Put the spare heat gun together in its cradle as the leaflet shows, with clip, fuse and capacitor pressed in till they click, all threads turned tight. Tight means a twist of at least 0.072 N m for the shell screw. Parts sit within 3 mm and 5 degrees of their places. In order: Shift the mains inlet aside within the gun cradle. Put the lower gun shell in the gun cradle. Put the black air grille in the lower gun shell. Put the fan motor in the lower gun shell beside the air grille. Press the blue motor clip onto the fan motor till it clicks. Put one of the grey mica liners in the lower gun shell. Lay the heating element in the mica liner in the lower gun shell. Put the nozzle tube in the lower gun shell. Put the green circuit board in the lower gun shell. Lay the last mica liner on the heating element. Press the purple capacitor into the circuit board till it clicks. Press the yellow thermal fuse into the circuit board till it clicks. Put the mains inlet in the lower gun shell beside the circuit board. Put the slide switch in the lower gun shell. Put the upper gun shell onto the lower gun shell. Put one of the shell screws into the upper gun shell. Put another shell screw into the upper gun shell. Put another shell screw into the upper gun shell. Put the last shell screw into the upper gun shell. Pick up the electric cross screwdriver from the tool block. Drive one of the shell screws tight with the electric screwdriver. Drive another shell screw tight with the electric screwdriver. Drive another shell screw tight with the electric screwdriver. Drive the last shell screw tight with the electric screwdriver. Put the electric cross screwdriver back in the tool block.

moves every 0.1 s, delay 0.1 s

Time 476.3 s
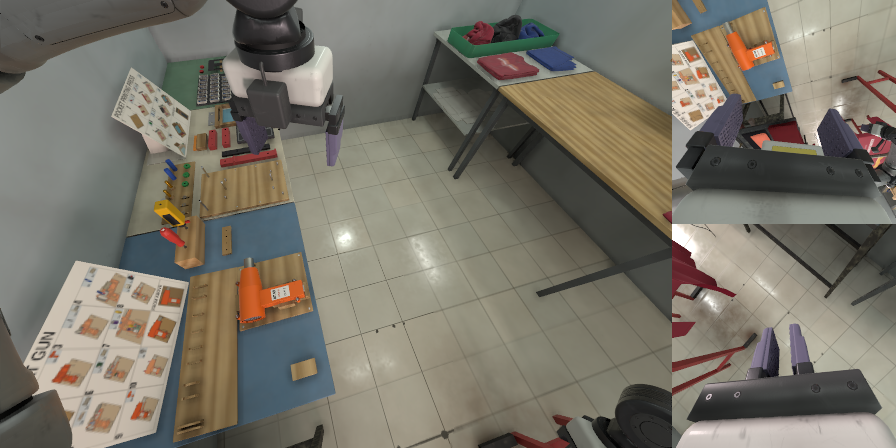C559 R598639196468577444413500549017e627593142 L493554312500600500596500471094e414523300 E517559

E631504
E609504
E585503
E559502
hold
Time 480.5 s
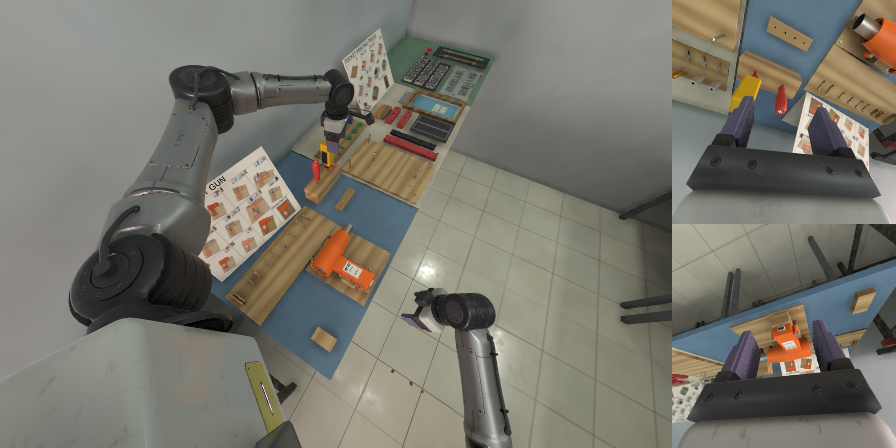C561 R555669278470594516440494420066e565639188 L498635405499600500468500405068e432570360 E559561

R503505517500493493500 L484529539501509500500
R502503509500496496500 L485527536501508500500
R501502505500498497500 L488525531501507500500
L493521521500505500500
R500500501 L498518510
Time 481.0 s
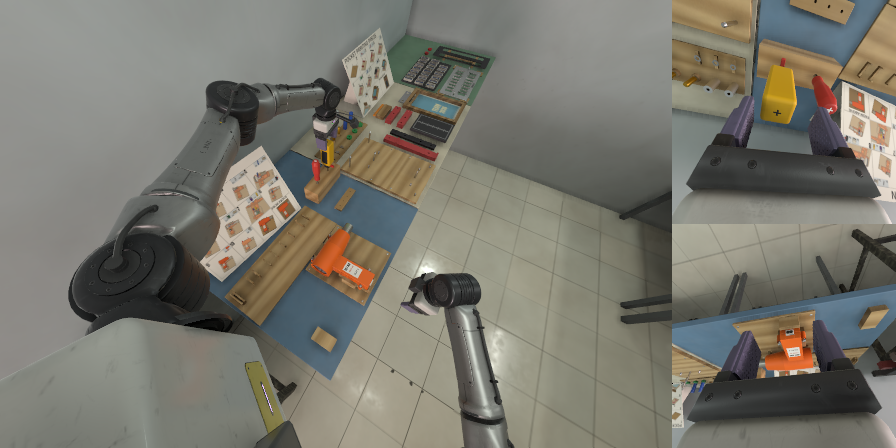C561 R555671286478597513449500414066e566635198 L490650424499600501454501411068e443578361 E559561

L501512504501501499500
L501507501
L500503500500500500500
hold
hold
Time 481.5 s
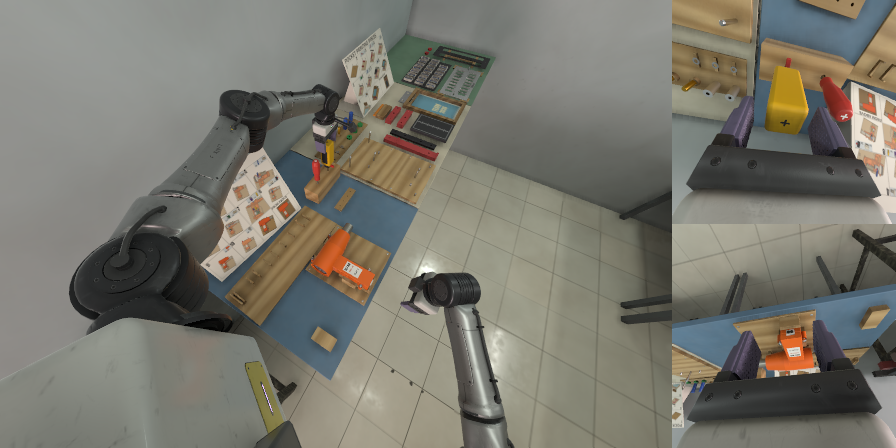C561 R555671286478597513448500414066e566635198 L489655426499600501453501412068e448582360 E559561

hold
L501508499500501500486
L501515499499502500500
L501517499499502500500
L501514499
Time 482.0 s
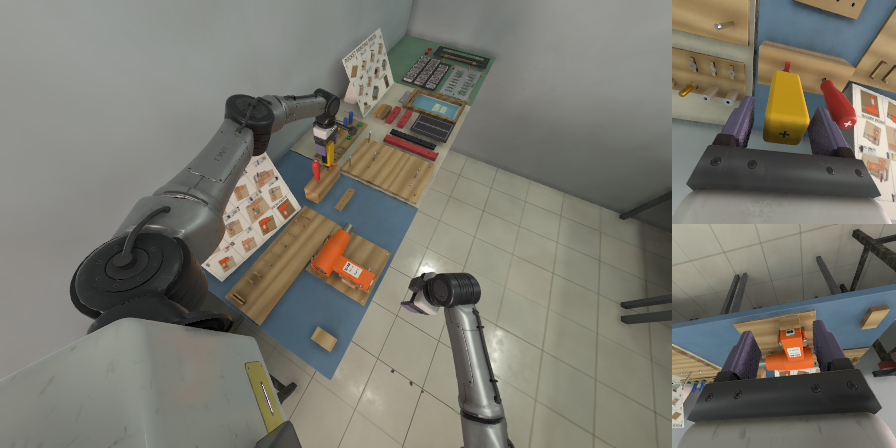C561 R555671286478597513448500414066e565635198 L490659426499600500451500413063e450584360 E559561

L500511500
L499509501
L500507500
L501504500
L500502500
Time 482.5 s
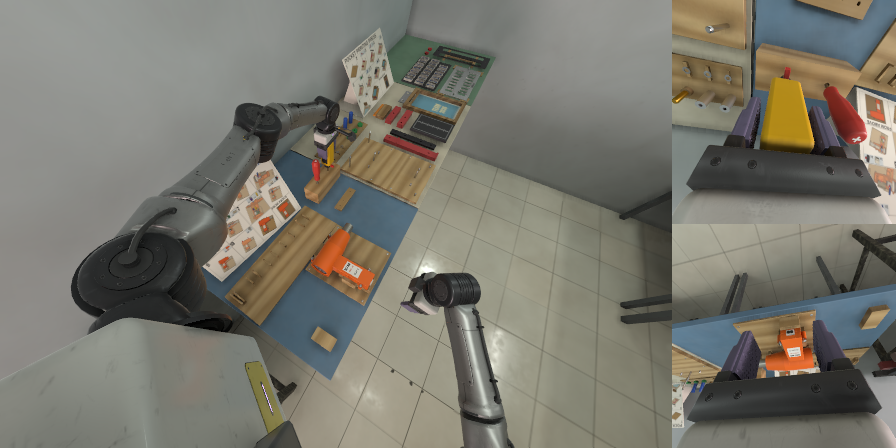C561 R555671286478597513448500414066e565635198 L490664425499600500451500413054e453588359 E559561

hold
hold
L500500500500500500460
L500500500500500500460
L500500500500500500460
hold
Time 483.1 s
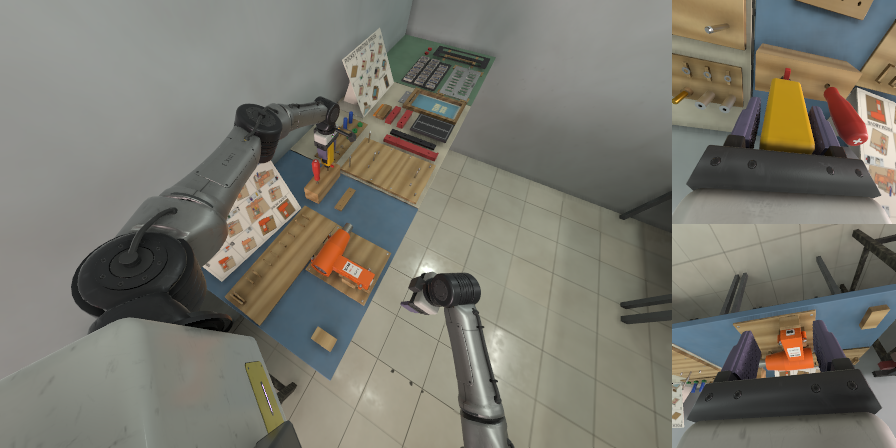C561 R555671286478597513448500414066e565635198 L490665425499600500451500413052e453589359 E559561

L500500500500500500460
L500500500500500500490
L500500500500500500490
L500500500500500500490
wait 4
R500498500 L500498500e502496500
R500493500e499492500 L500492500e502490500
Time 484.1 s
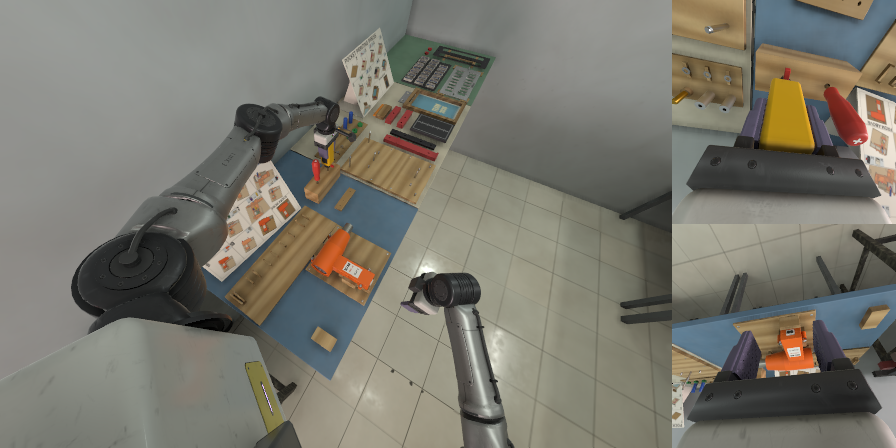C561 R555671286478597513448500414066e565635198 L490665425499600500451500413042e453589359 E559561

R500485500e499485500 L501483500e501483500
R500477501e500480500 L500476501e499478501
R501473501e502478500 L500471501e496475501
R500476500e501479500 L500474500e497476501
R500480500e500479500 L500477500e499478500
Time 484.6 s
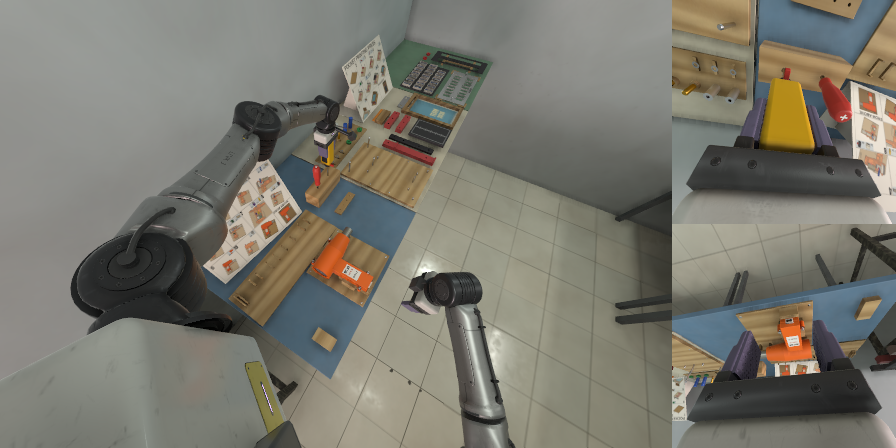C561 R556669286478597513448500414066e566636199 L490663426499600500451500413042e453588359 E559561

R500480500e500479500 L500479500e501479500
R500479500e500479500 L500478500e500479500
R500480501e499480500 L501479501e501480500
R500486500e498481499 L500485501e504483499
hold
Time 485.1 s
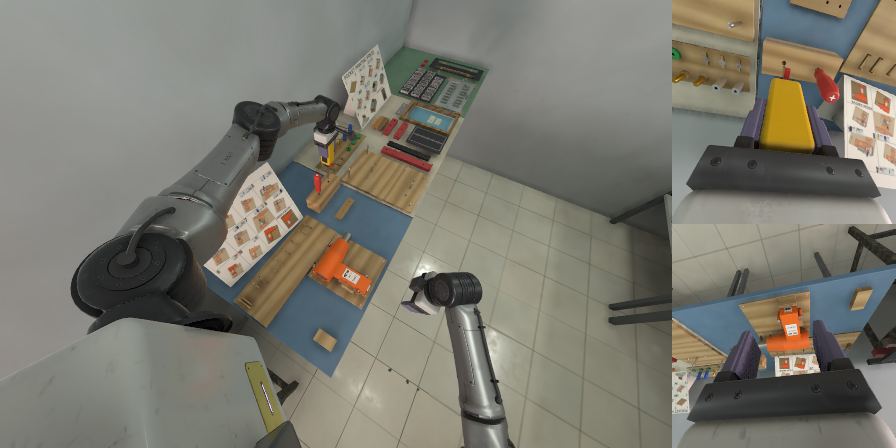C561 R555670286478597513448500414066e566636199 L490664426499600500451500413042e453588359 E559561

hold
hold
R500498501 L500497501
hold
L501498498
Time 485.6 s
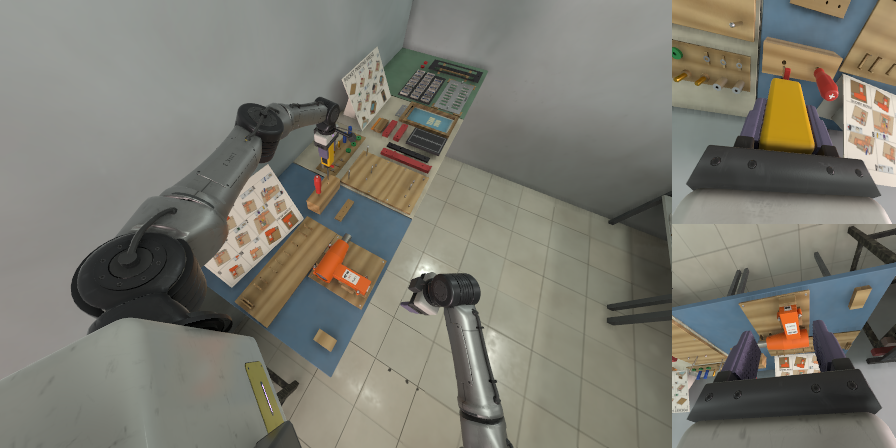C561 R555671286478597513448500414066e565635198 L490665425499600500451500413042e454588359 E559561

L504499488
L508499476
L512499462
L515499454
L516499450e480487502
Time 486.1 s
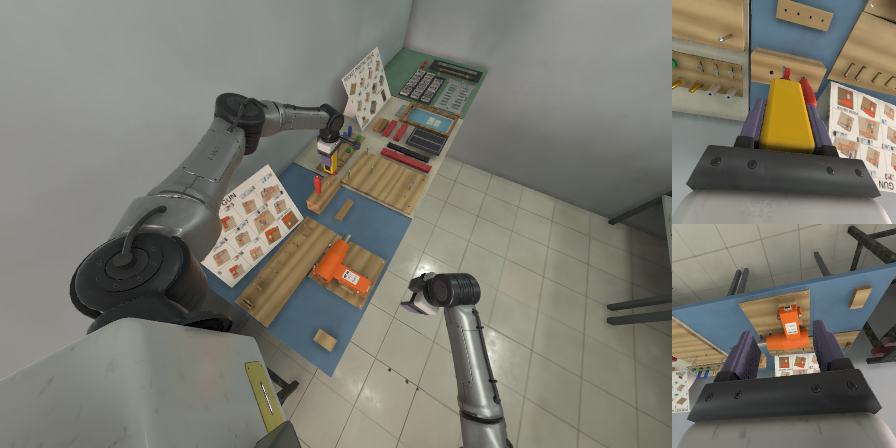C561 R555671286478597513448500414066e565635198 L494665413499600501451501413042e444584360 E559561

L517499450e487488501
L517499450
L517500450
L517499450
L517499450
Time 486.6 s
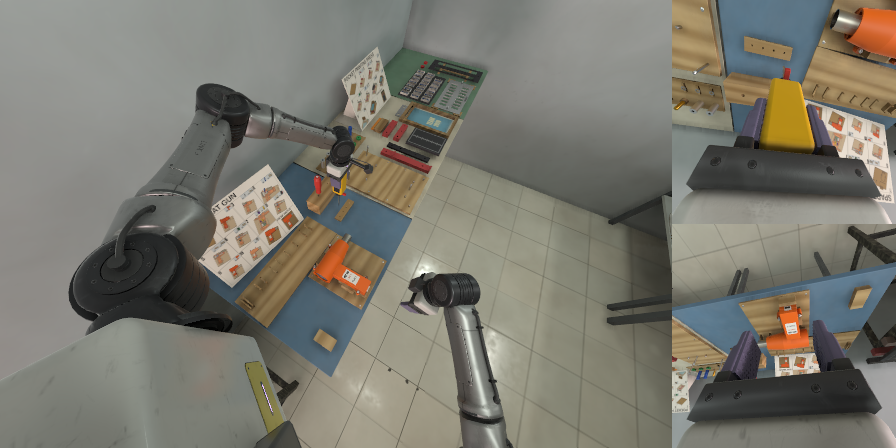C561 R555671286478597513448500414066e565635198 L503665385499600501451501413042e437579360 E559561

L517499450499501499500
L517500450e511498501
L516500451499500500500
L517499451
L517500450
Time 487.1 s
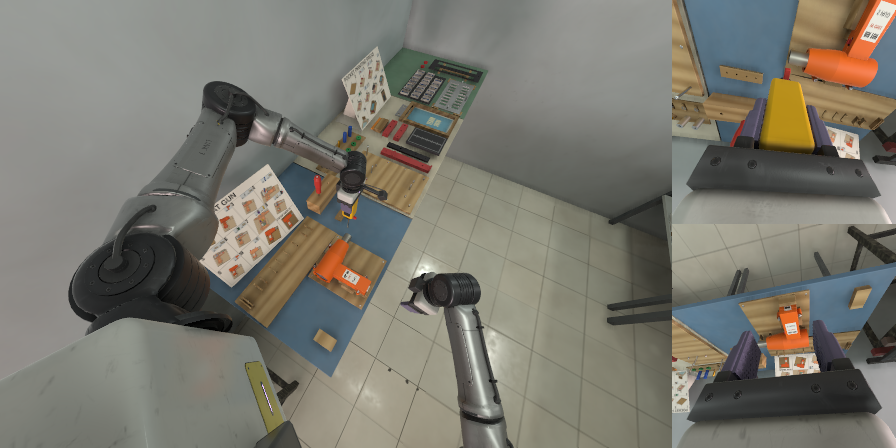C561 R555671286478597513448500414066e565635198 L512665358500600500450500413042e441578361 E559561

L517500450
L516499450
L516499450e528504497
L516500451e533505495
L516500452e533506494
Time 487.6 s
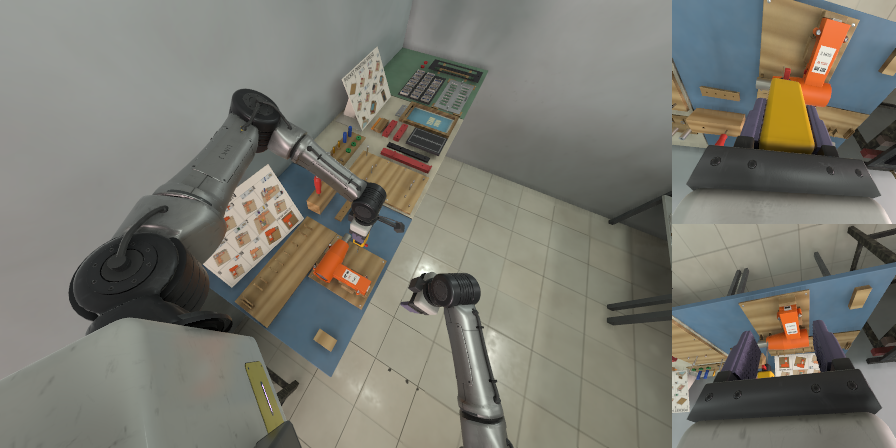C561 R555671286478597513448500414066e565635198 L522666331500600500450500413042e453582360 E559561

L514500458e530507493
L512499465
L508503476
L504506486
L502506495
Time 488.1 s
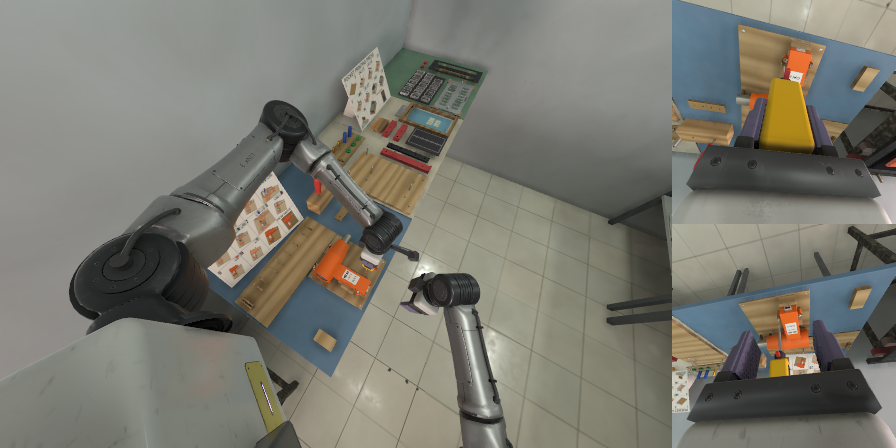C561 R555671286478597513448500414066e565635198 L528667312500600500450500413042e468585356 E559561

L501504500
hold
hold
L500499500
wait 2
L501501500
L503504500
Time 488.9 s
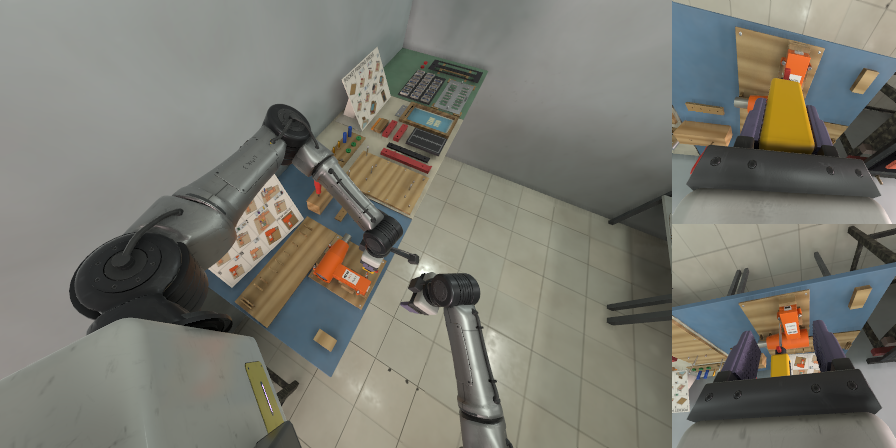C561 R555671286478597513448500414066e565635198 L528669312500600500450500413042e469587356 E559561

L502505501
L501505501
L500505500
L500504500
L500504500
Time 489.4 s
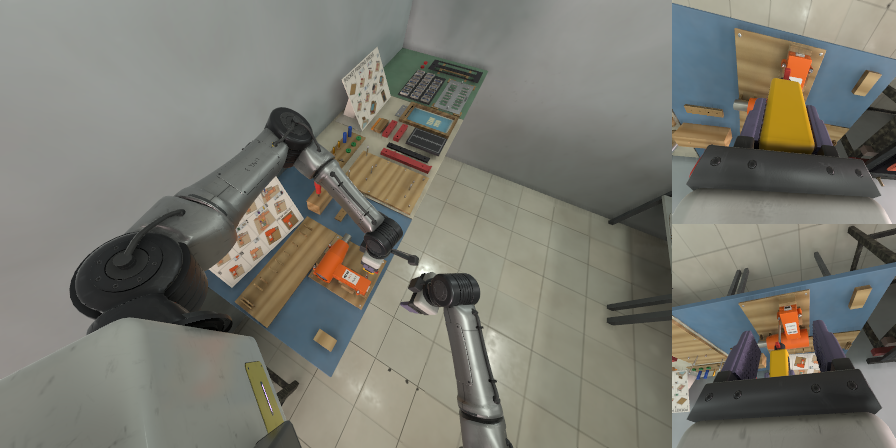C561 R555671286478597513448500414066e565635198 L529672312500600500450500413042e470589355 E559561

L500505500
hold
hold
L499505500
hold
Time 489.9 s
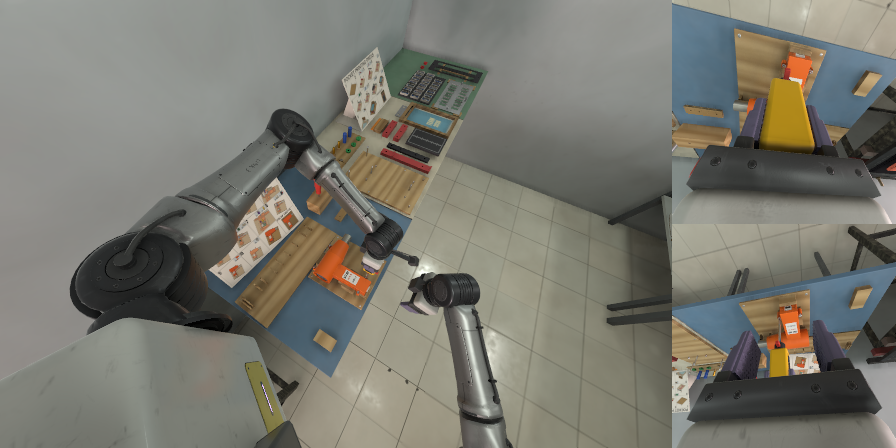C561 R555671286478597513448500414066e565635198 L529673312499600500450499413042e471589355 E559561

hold
hold
hold
hold
hold
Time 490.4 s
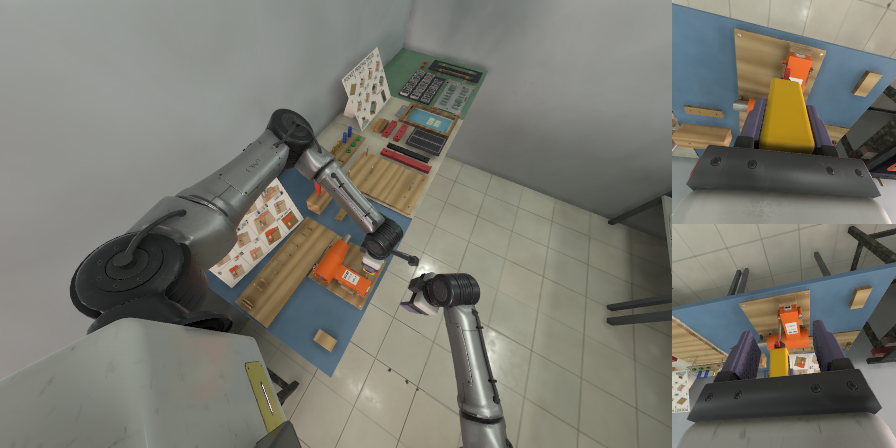C561 R555671286478597513448500414066e565635198 L529673312499600500450499413042e471589355 E559561

hold
hold
hold
L499505500
hold
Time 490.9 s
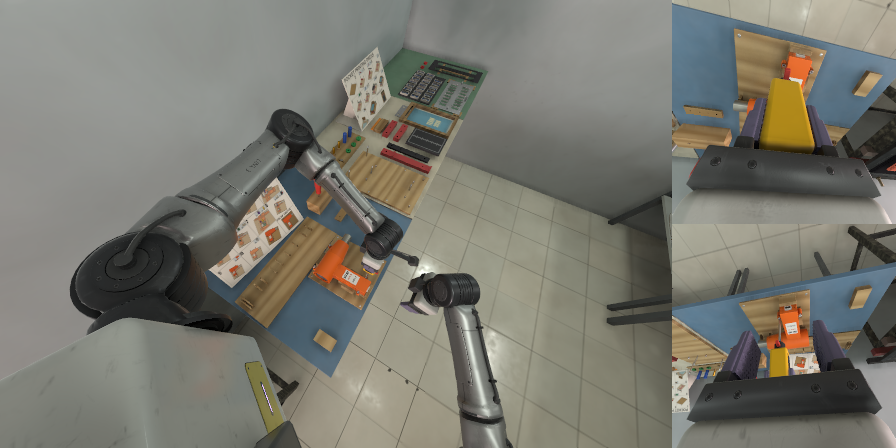C561 R555671286478597513448500414066e565635198 L529673312499600500450499413042e471589355 E559561

hold
hold
hold
L499505500
hold
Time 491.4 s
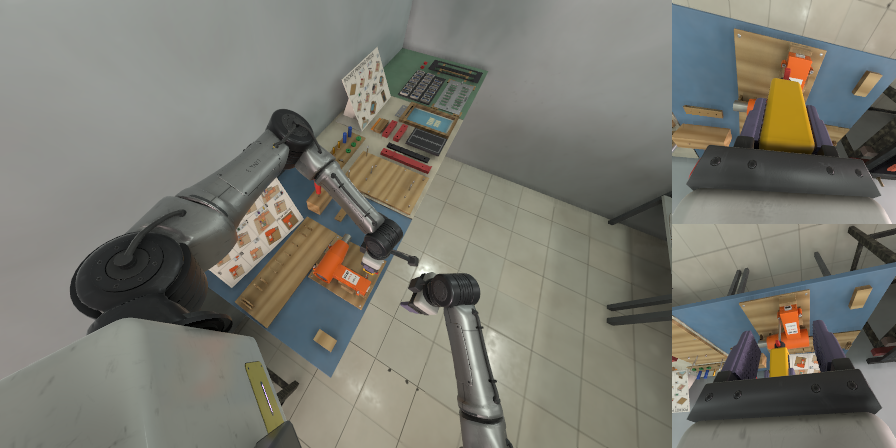C561 R555671286478597513448500414066e565635198 L529673312500600500450499413042e471589355 E559561

hold
hold
hold
L499505500
hold
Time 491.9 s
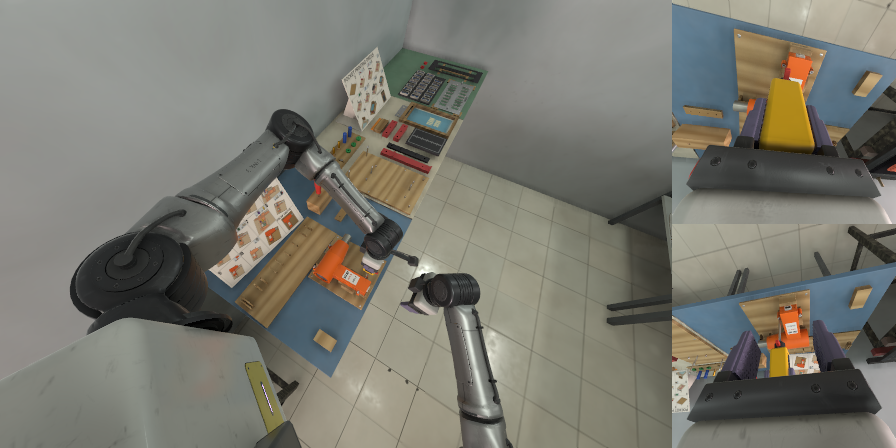C561 R555671286478597513448500414066e565635198 L529673312500600500450499413042e471590355 E559561

hold
hold
L500505500
hold
hold
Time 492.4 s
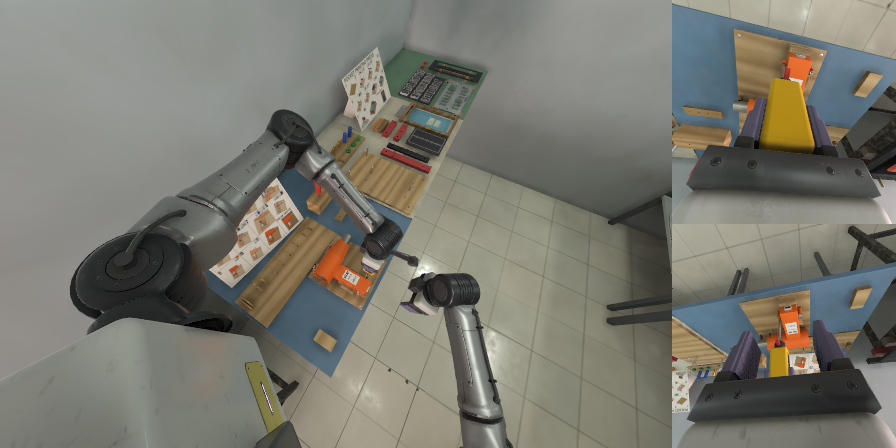C561 R555671286478597513448500414066e565635198 L529673312499600500450499413042e471590355 E559561

hold
hold
hold
hold
hold
